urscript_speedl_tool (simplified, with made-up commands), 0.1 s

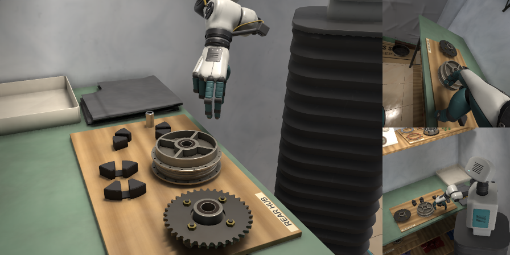R 63 368 868, 0 100 0, -26 0 -97, 71, tips 15 3 124, 24 87 125, 6 91 125, -10 40 66, -22 39 60. Base. Camera 471, 0 44 90, 100 0 0

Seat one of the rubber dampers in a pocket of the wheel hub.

speedl(in_tool([-0.137, 0.180, -0.015, 0.02, 0.00, -0.09]), a=5)
rq_move(113)
set_thumb([0.000, 0.000, 0.000])
set_index([0.000, 0.000, 0.000])
set_middle([0.000, 0.000, 0.000])
set_ring([0.000, 0.000, 0.000])
set_little([0.000, 0.000, 0.000])
set_base([0.000, 0.000, 0.00])
